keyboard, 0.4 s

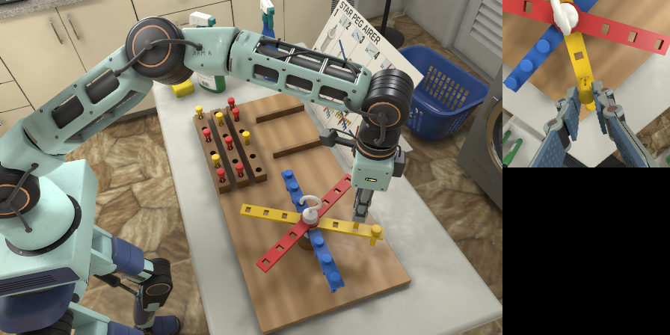R 166 662 444, 0 100 1, 25 -1 97, 19. Base. Camera 843, -6 76 65, 100 8 0

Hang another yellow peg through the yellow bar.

> f34 x19
